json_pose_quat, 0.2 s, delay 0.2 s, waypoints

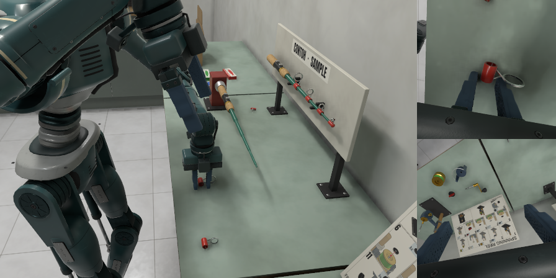R 416 -332 1268, 39 0 -92, 0 100 0, 110. L 381 16 832, 0 0 -100, 96 28 0, 27. Base. Camera 480 -820 1505, -8 85 -52, 99 11 2
{"right": {"position": [0.416, -0.332, 1.268], "rotation": [0.197, 0.001, 0.980, -0.001], "gripper": 0.110}, "left": {"position": [0.381, 0.016, 0.832], "rotation": [0.000, 0.601, 0.800, 0.000], "gripper": 0.027}, "base": [0.000, 0.000, 0.000]}

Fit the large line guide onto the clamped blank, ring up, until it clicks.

{"right": {"rotation": [0.196, 0.002, 0.981, 0.001]}, "left": {"position": [0.380, 0.016, 0.832], "rotation": [0.003, 0.606, 0.795, 0.000], "gripper": 0.021}, "base": [0.000, 0.000, 0.001]}
